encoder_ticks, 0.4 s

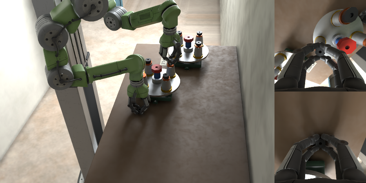R joints -26 -62 44 104 147 105 0, 205 -137 15, 0 0 -100, -99 12 0, 3, tips 18 -9 147, 18 10 147, -18 11 147, -18 -11 147. L joints -28 -40 71 83 118 150 171, 348 56 153, 0 0 -100, -91 -42 0, 0, tips 20 4 146, 18 -8 146, -18 -4 143, -18 4 144. Torso joints 824. Base. Camera 361 -1171 960, -12 77 -63, 99 8 -8
1750,1346,2552,3234,3716,3246,2047,3,18,-9,147,18,10,147,-18,11,147,-18,-11,147,1732,1593,2854,2990,3389,3759,3989,0,20,4,146,18,-8,146,-18,-4,143,-18,4,144,824,0,0,2048

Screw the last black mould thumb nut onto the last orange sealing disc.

1751,1339,2563,3228,3718,3241,2048,0,18,0,144,18,-1,143,-18,0,142,-18,-1,143,1733,1583,2863,2982,3411,3734,3736,0,18,-3,142,18,5,140,-18,2,141,-18,-3,140,824,0,0,2048
